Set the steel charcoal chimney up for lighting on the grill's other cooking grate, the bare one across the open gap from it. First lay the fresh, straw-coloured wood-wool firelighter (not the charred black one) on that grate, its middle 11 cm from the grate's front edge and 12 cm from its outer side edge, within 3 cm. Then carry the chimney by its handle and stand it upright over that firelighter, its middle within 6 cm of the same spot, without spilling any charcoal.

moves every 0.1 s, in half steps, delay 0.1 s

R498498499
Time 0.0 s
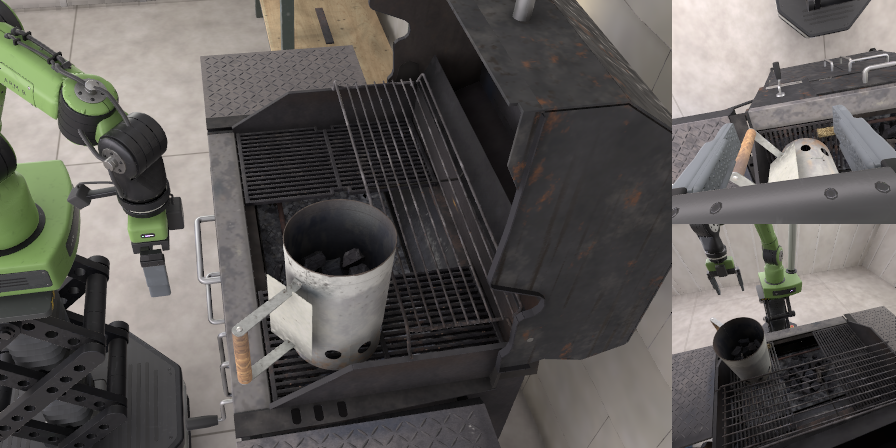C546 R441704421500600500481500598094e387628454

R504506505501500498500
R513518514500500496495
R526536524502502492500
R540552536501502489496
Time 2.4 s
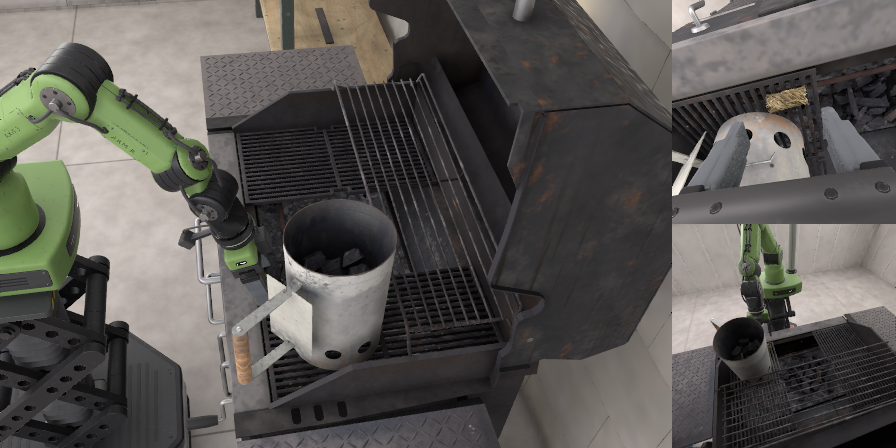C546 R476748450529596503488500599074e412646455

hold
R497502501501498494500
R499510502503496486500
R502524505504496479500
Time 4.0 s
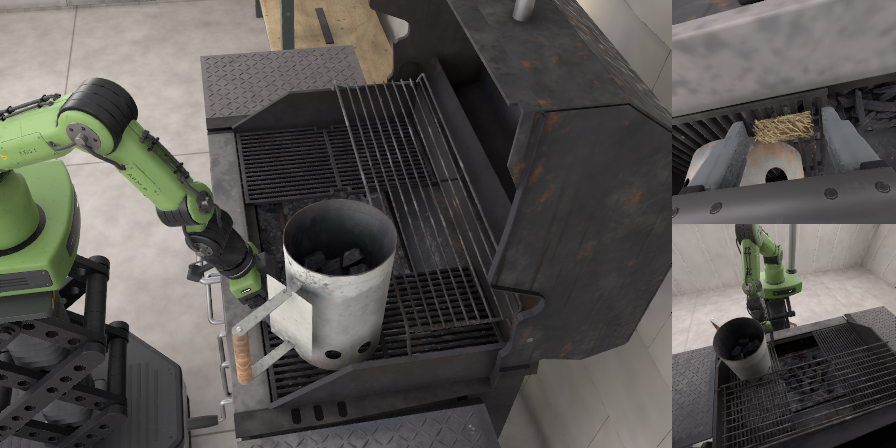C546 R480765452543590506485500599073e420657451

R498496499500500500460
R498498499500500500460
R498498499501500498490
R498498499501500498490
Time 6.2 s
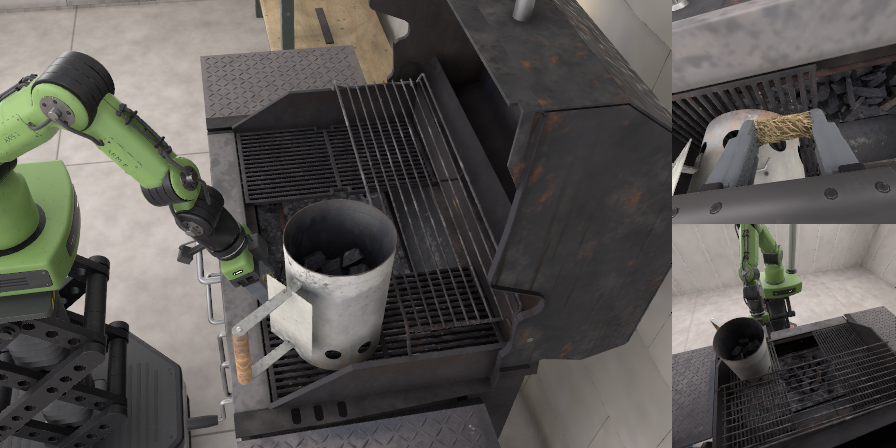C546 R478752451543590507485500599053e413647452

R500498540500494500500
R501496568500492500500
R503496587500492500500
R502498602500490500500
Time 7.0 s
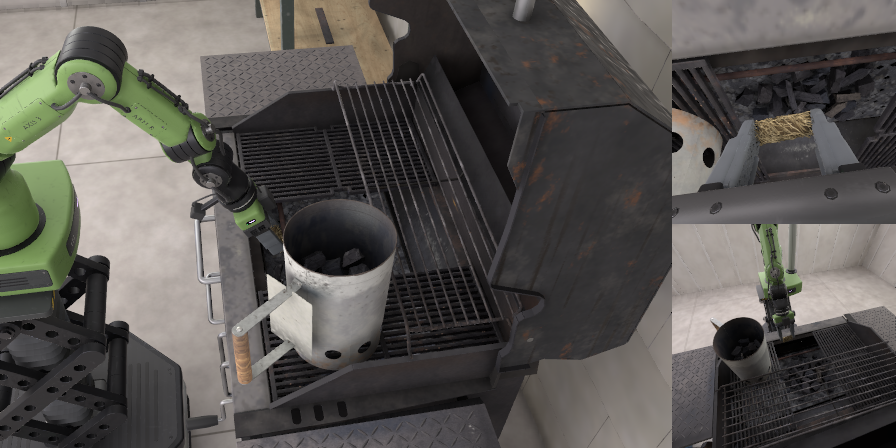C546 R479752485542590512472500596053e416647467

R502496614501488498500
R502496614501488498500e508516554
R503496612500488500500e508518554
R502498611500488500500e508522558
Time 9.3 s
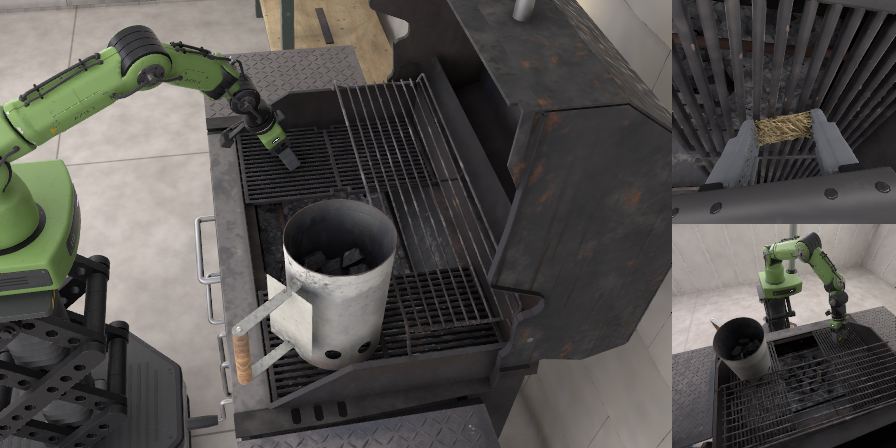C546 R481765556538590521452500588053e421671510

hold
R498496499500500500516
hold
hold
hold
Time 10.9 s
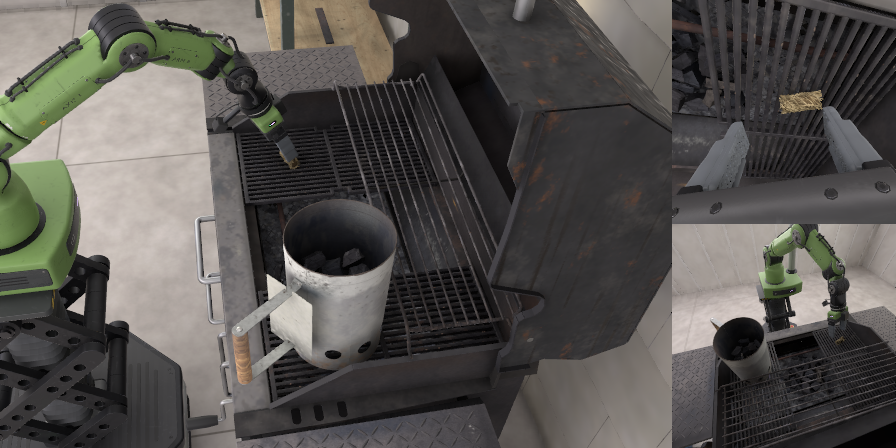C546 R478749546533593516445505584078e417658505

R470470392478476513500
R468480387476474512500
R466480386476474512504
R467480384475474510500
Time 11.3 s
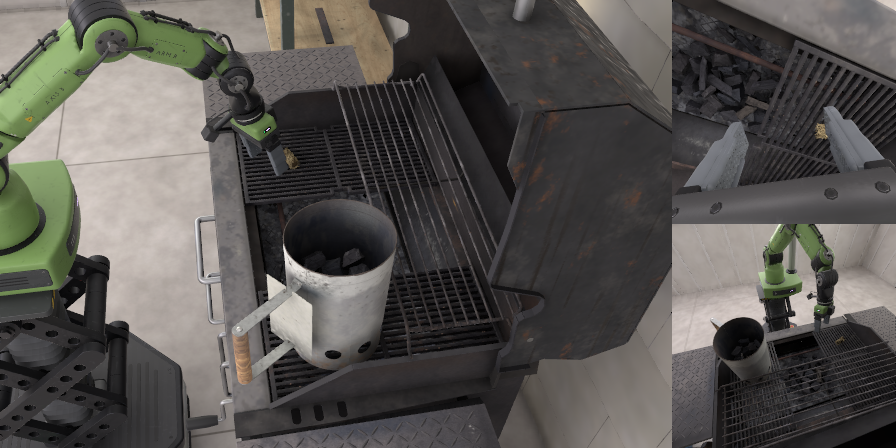C546 R472743524522597505431512572082e413648496

R469480385473474509503
R470482383473474509500
R472482384474472507500
R471480386473472504500
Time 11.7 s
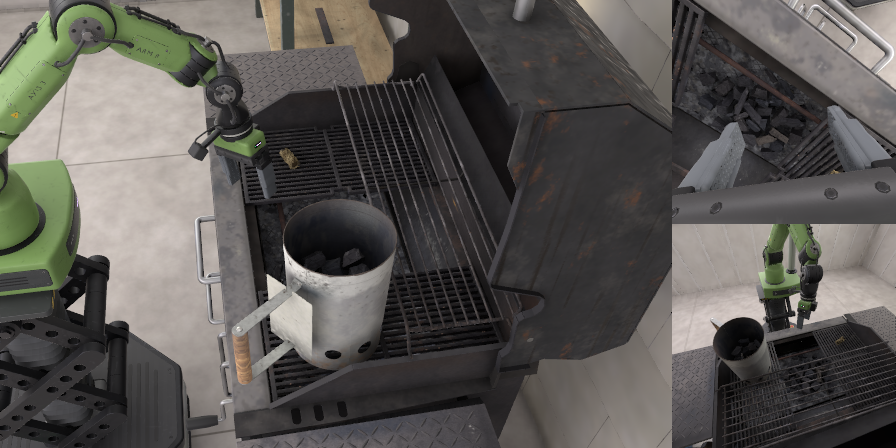C546 R466739501517598491418519554085e408641491

R472478387472472502504e475476478
R472478389472472502500e477478479
R474480388475472501500
R475478391474472498500
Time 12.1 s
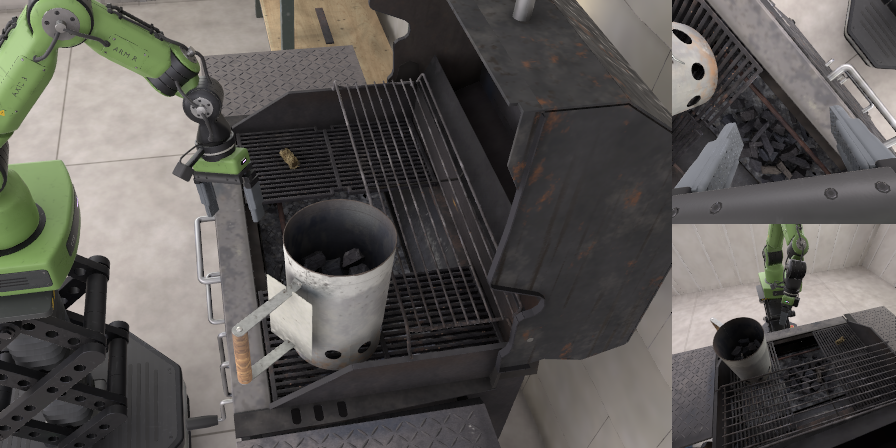C546 R460735477519595477409526532089e403636486

R478480390472474497504
R481482389471474494500
R489484386472476493500
R494486385472478488500
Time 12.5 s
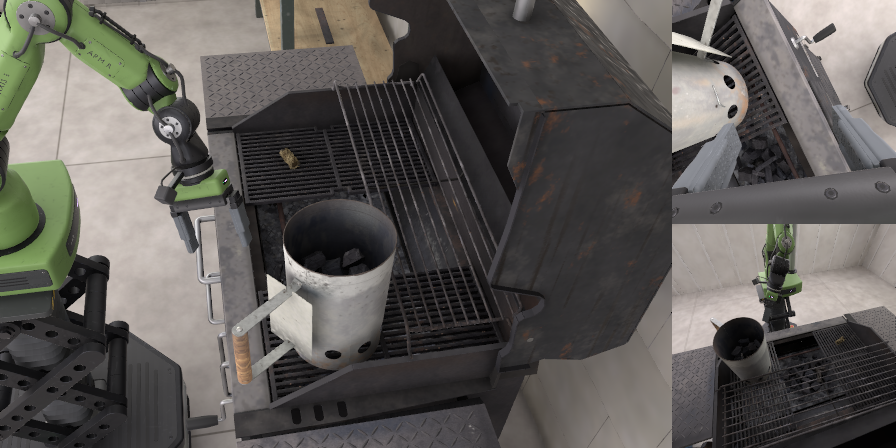C546 R456732455528589463406533507093e398631482

R499486383473480486500
R506490384472482484500
R511494387473482482500
R515496395476484481500
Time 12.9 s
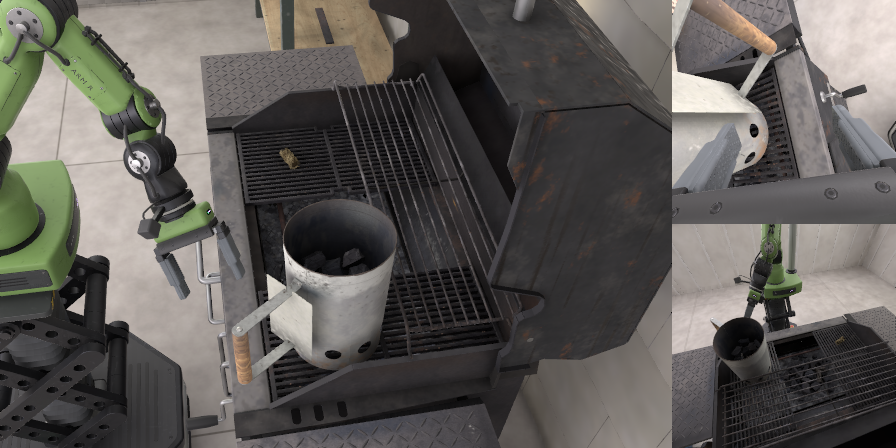C546 R457730433540579453409540489093e398631476

R516498407478488482500
R514498429483492485500
R511500452488494489500
R506498476
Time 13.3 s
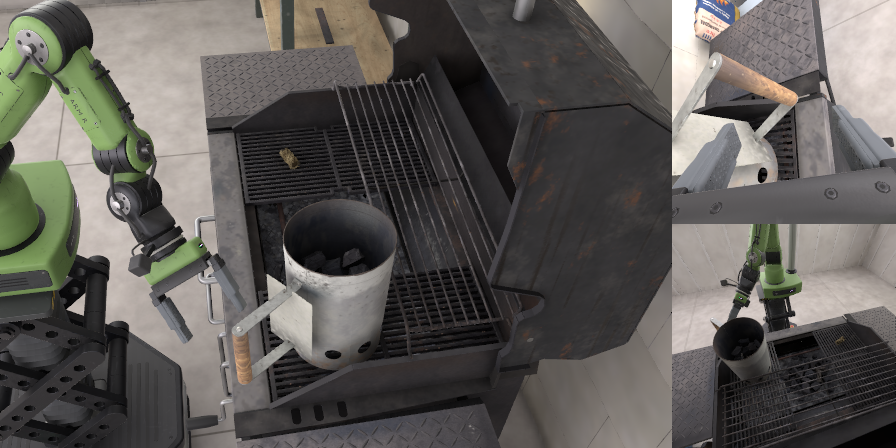C546 R460730413554564446417548473093e404636468

hold
R500496500501500498500
hold
hold
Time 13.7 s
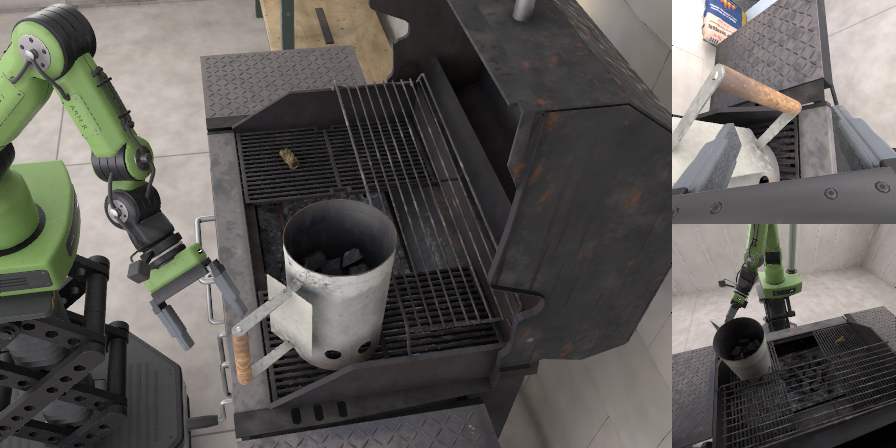C546 R461730411556562445418549471093e406637466

hold
hold
R497500501
R496500503
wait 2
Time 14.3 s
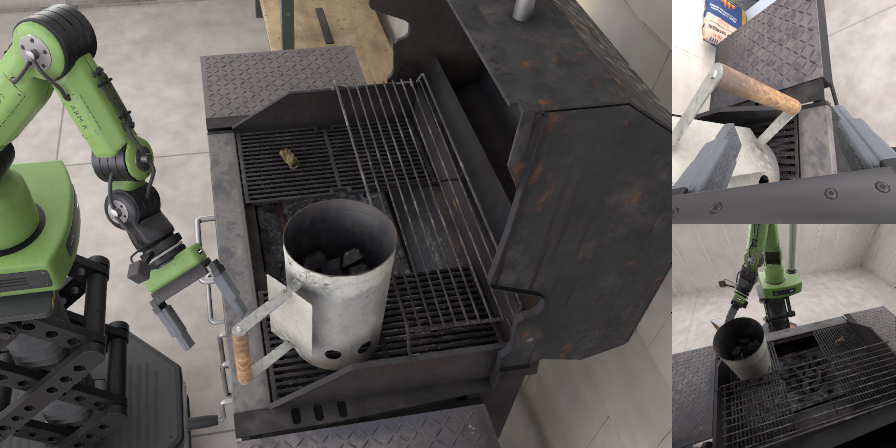C546 R461730411556562446418549472093e406637466

hold
R511506488497500496500
R523516476497502492500
R536526465497502489500
R542528458495502488500
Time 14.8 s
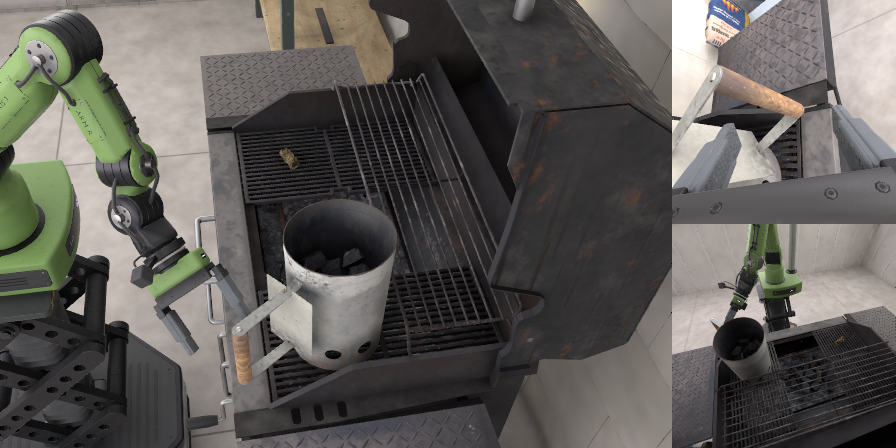C546 R463732409557560445419551471093e409640465

R542530457495502488500
R539528459495502488500
R533522467495502488500
R523514476496502491500
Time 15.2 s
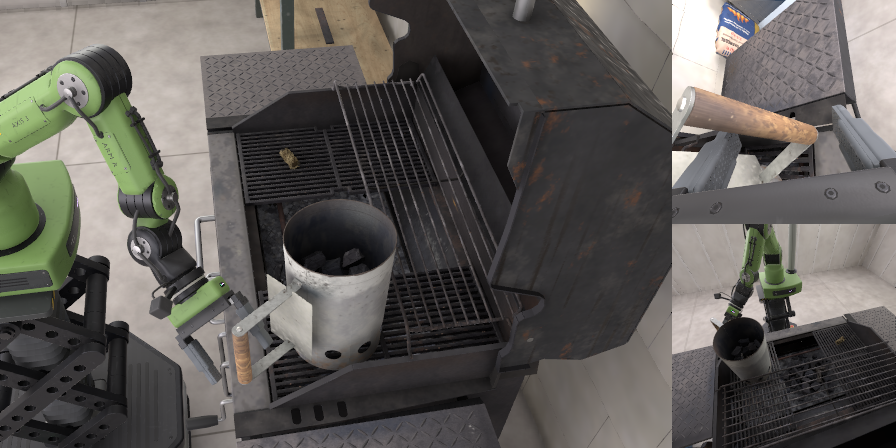C546 R472738401561555442422556471093e418651461

R512506486
hold
hold
R497498501500500500460
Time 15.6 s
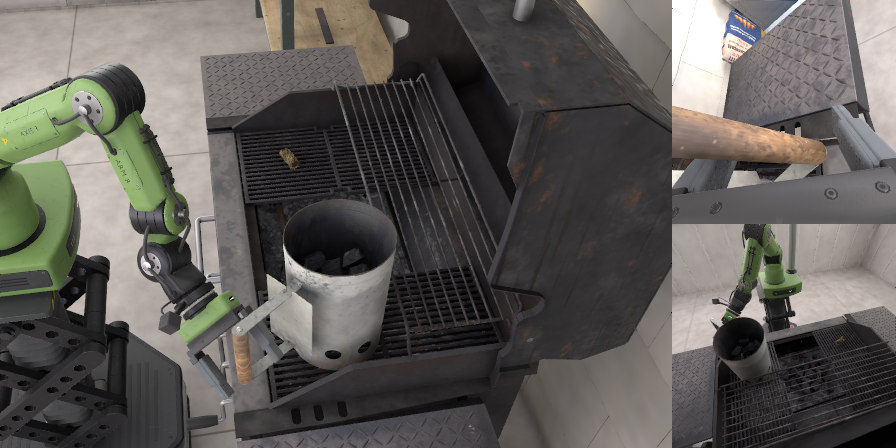C546 R476741397562550440424559470093e421655459

R499498502500500500460
R499498502500500500460
hold
R498498499501500498461
hold
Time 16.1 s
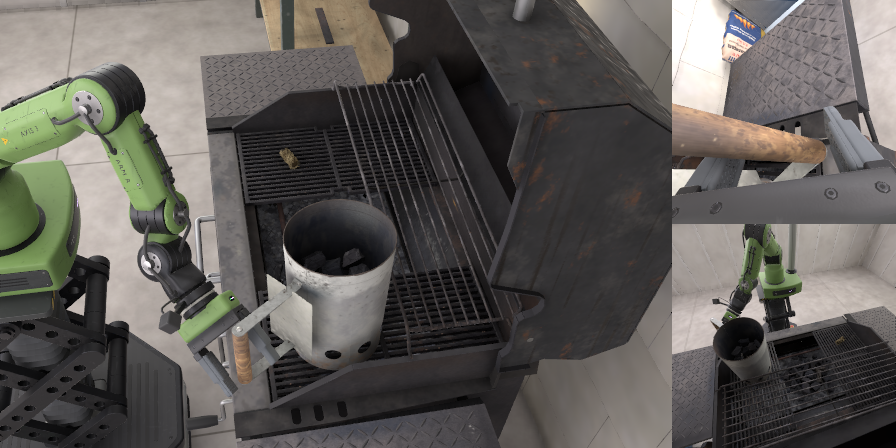C546 R476741397562550440424558470077e421655460

R496498498
hold
R499496502501500498500
hold
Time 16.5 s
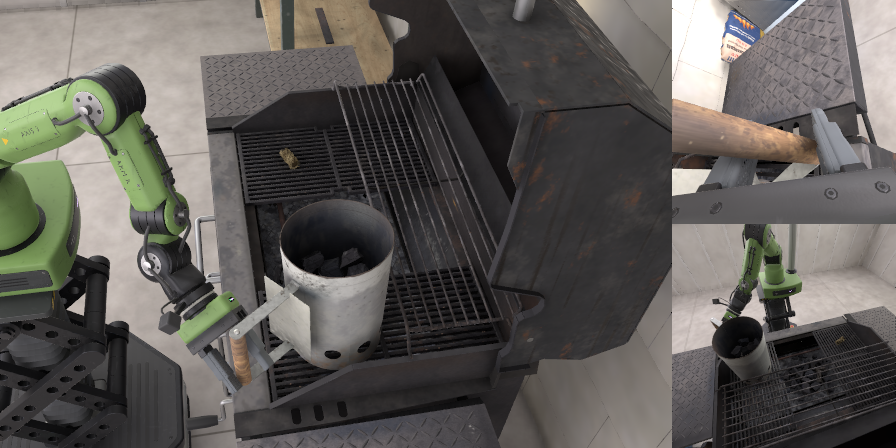C546 R476741397562551440424557470053e421656460

hold
R499494502505500494493
R499494502505500494504
hold
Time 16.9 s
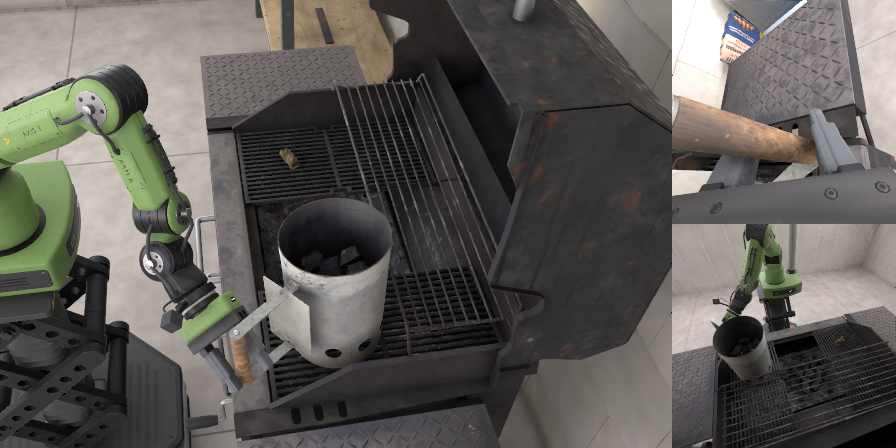C546 R476741397561550439423556469052e422656460

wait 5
R496492503
hold
hold
hold
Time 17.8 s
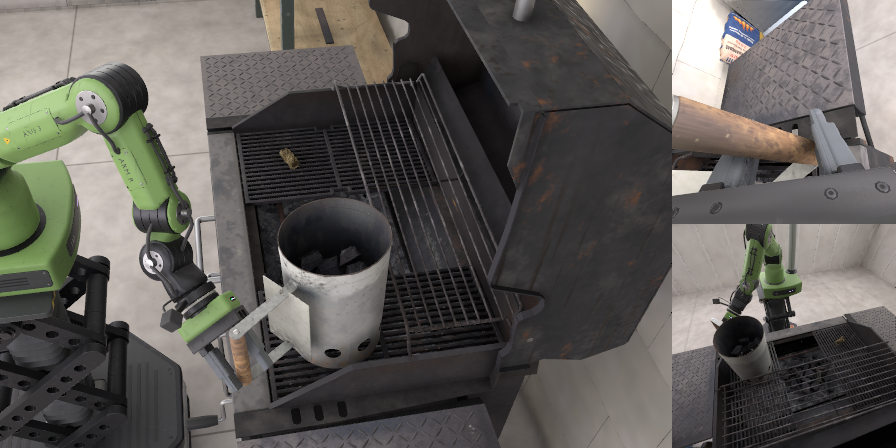C546 R476741397561550439423555469052e422656461

R498482504
R498470504
R495456502505500494500
R488448501508500493500
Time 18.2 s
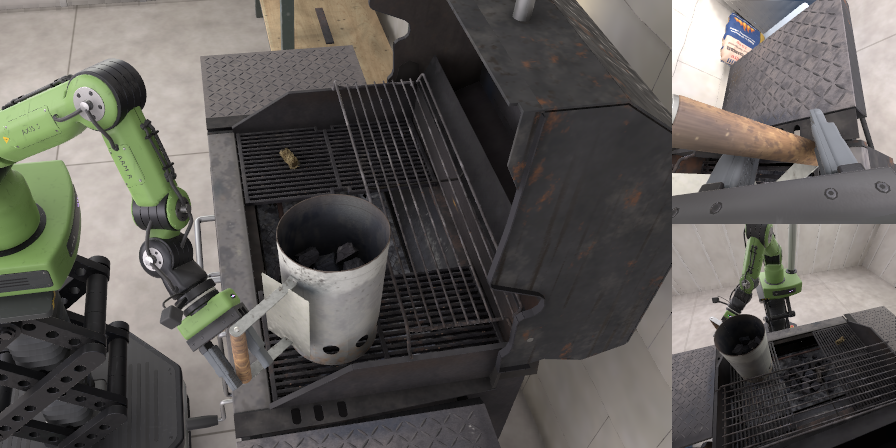C546 R476738397561550438423555468052e420654461

R488444501
R488448501509500491500
R491458500
R495468502505500494500
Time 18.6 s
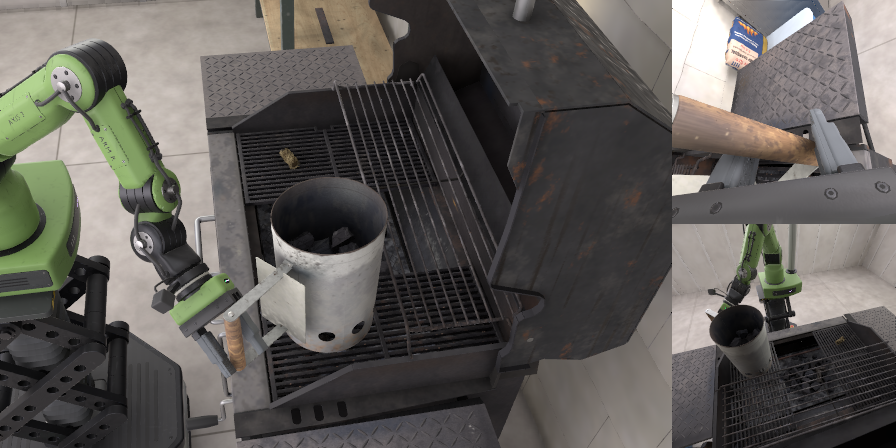C546 R474729397561550438422555468052e415646462

R496480503
hold
hold
R499494502509500491500
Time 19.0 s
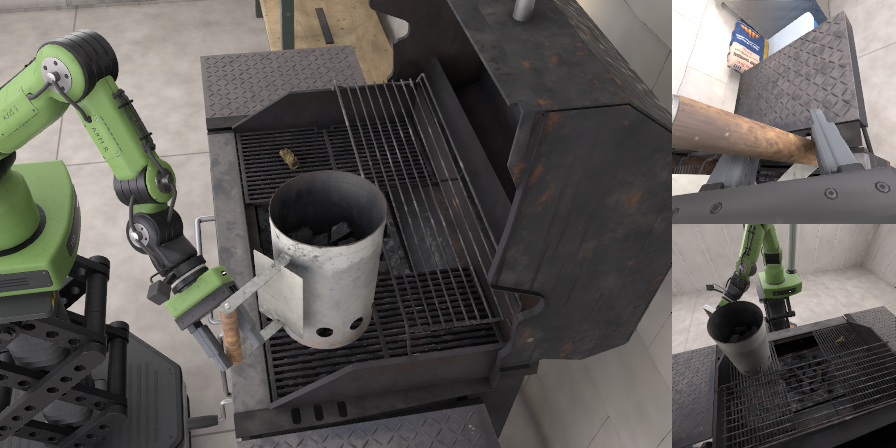C546 R473725396560550438422554468052e413644462

hold
R498494504512500490500
R498494504
hold
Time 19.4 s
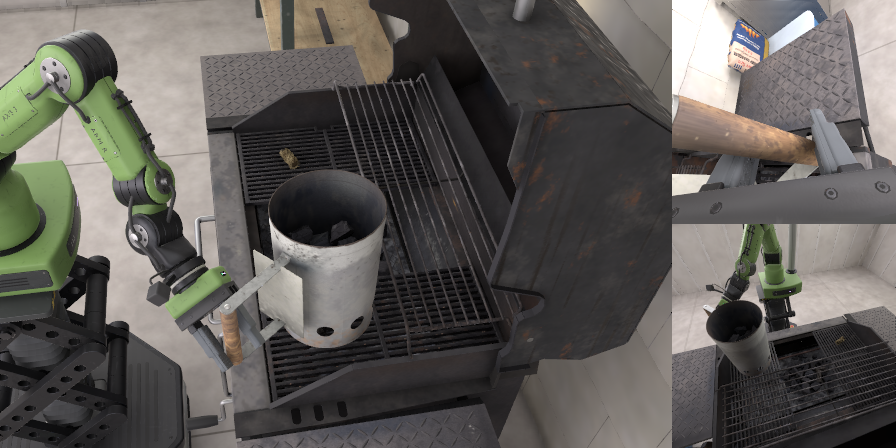C546 R473725396561550438423555469052e412644462

R498494504
R500494513508496493500
R502494523508494493500
R503492538506490492500
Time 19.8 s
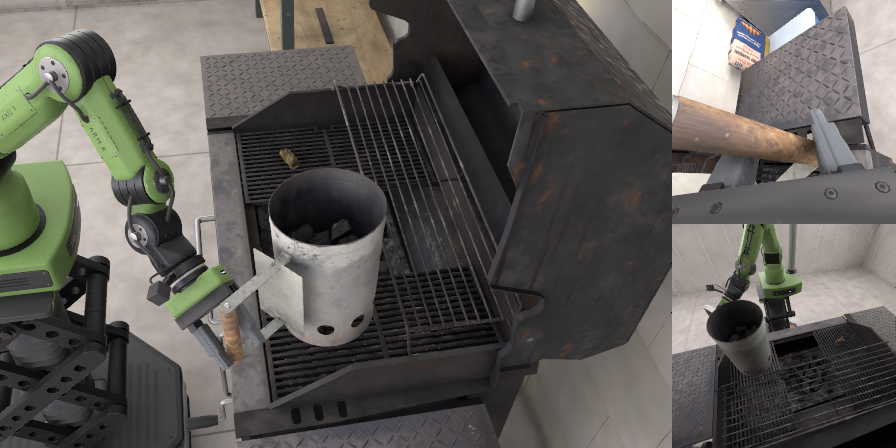C546 R473725398562550439423555467052e412643462

R506492550508486493500
R508492563508482493500
R511492575508480493500
R512494587508480493500
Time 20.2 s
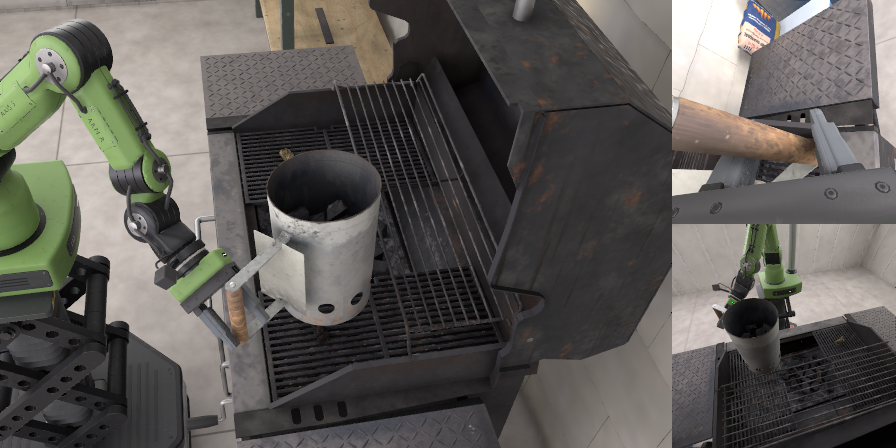C546 R475725406567550445426554460052e410641465

R513494594508480493500
R511492598508480493500
R507494600509480496500
R508494603509482496500
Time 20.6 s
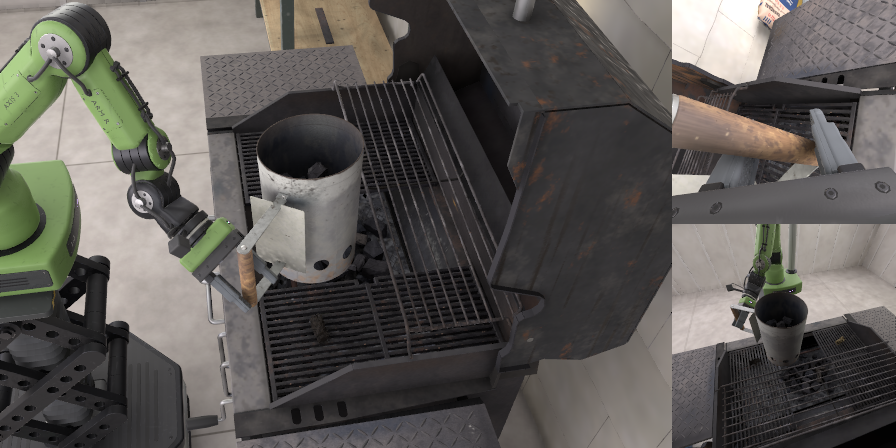C546 R478724425574549455433555449052e409639472

R507494605509484496500
R503494607511486497500
R502496606509488496500
R499496607509490496500
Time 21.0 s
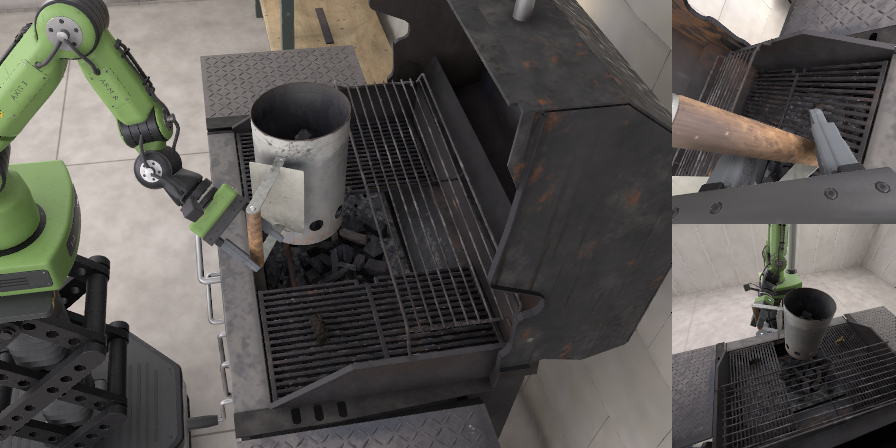C546 R479724447579549464440554441052e407638482

R496496608509490496500
R495494610511492497500
R494496609511492497500
R491496610
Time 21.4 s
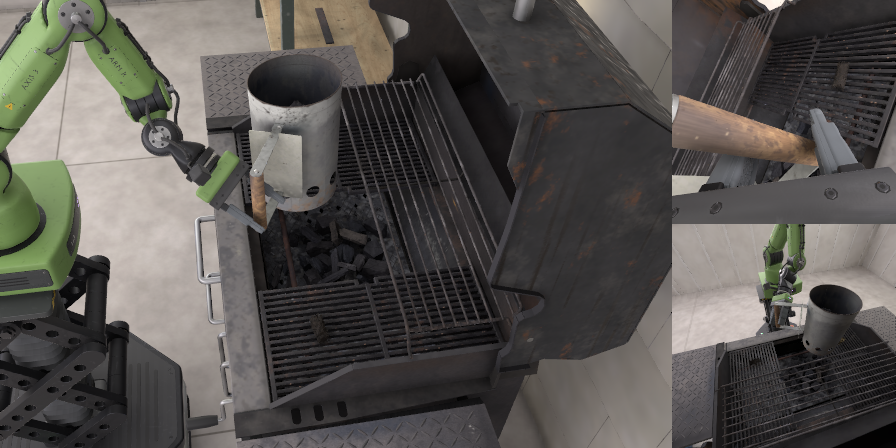C546 R479724469582549469444554437052e404640496

R488496606
R488494602511498497500
R489494591
R490494576
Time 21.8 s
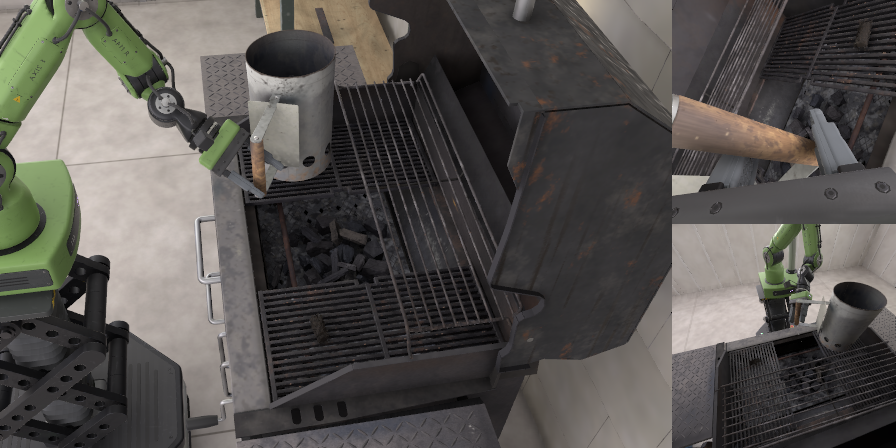C546 R477725494582549471446553435052e399642509

R490494563
R492494546
R493494532
R496494516
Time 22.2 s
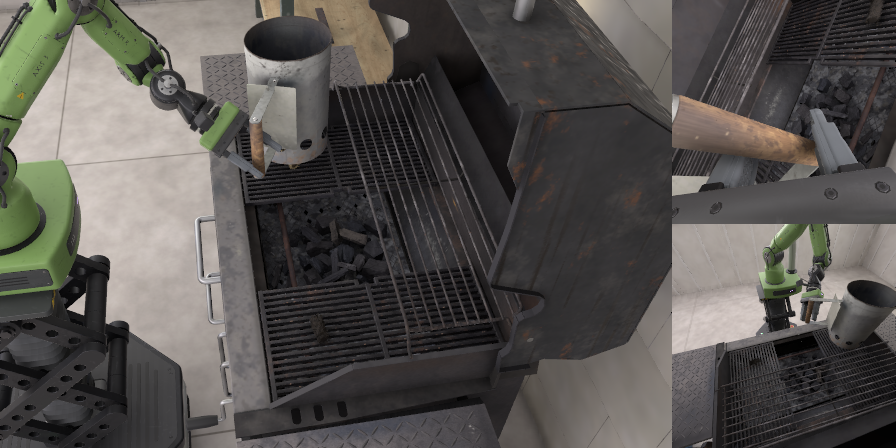C546 R476725505582549471446553435052e395645516

R497494505512500499500
R498494499512500499500
hold
R498494499513500497500
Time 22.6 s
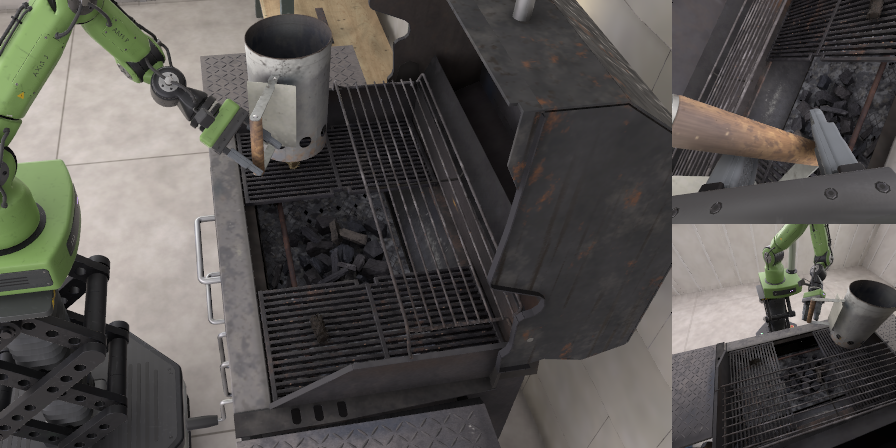C546 R476725508582550472445553435052e395645517

R501504498
R505516496
R507532495
R509540496
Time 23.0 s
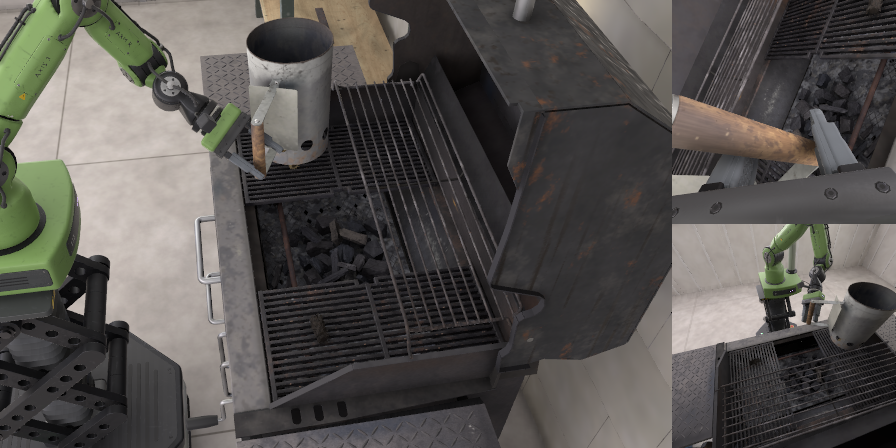C546 R476728507582550472445553436052e396646517

R506542496
R502538496
R498528499
R497518501
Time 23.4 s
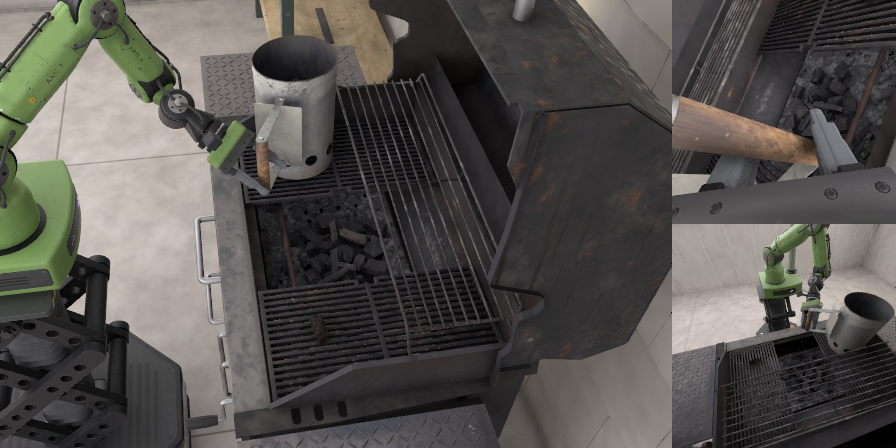C546 R478738506582550472445553436052e401654521

R497506501
hold
hold
hold
hold
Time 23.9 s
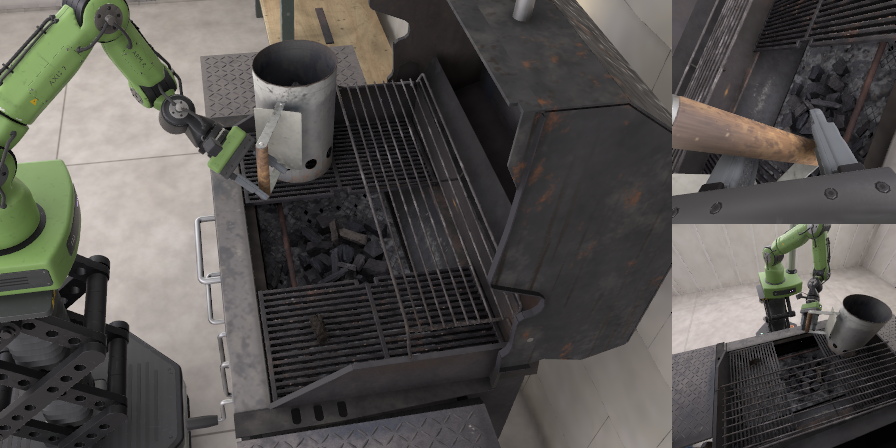C546 R478740507582550472445554436052e402656522

R498498499497500501540
R498498499497500501540
R497500501503498499540
R498500499505498498540
R499498497503500499530
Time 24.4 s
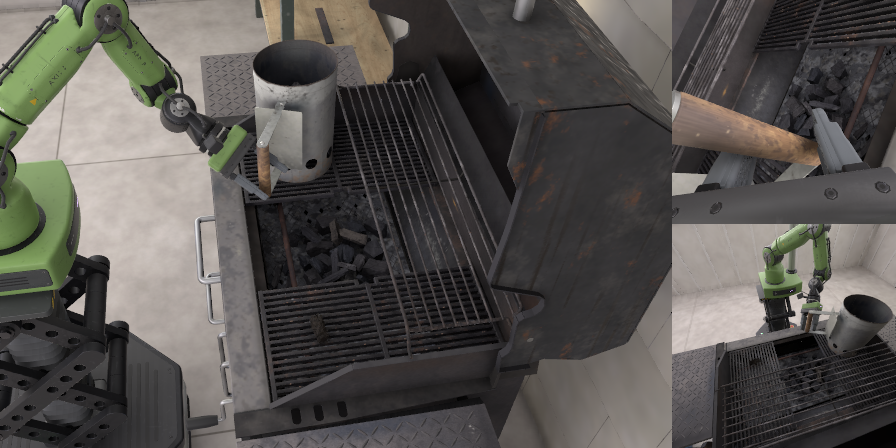C546 R478740507581550471445552435056e402657522

hold
hold
hold
hold
